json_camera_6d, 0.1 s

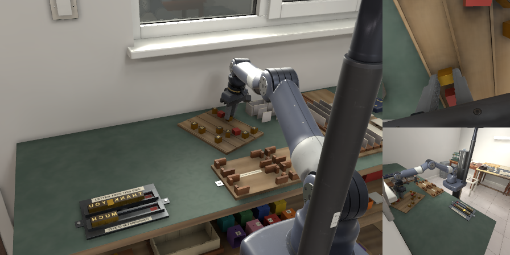R 162 -51 1471, -12 79 60, -74 33 -58, 23. Base. Camera 728, 1 -86 -50
{"arm": {"position": [0.162, -0.051, 1.471], "rotation": [0.658, 0.514, -0.550, -0.744, 0.331, -0.581], "gripper": 0.023}, "base": [0.000, 0.000, 0.000]}

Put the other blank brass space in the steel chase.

{"arm": {"position": [0.162, -0.063, 1.464], "rotation": [0.659, 0.513, -0.551, -0.744, 0.331, -0.581], "gripper": 0.000}, "base": [0.000, 0.000, 0.000]}
